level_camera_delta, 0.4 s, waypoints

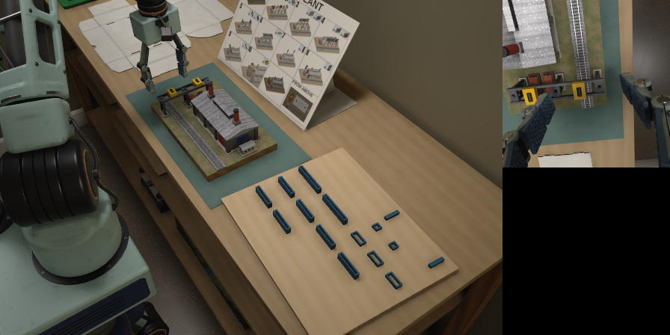R -227 726 991, 1 100 0, -75 1 -66, 85. Base. Camera 871, -2 73 68, 100 2 0

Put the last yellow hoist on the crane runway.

R498482476499465500553
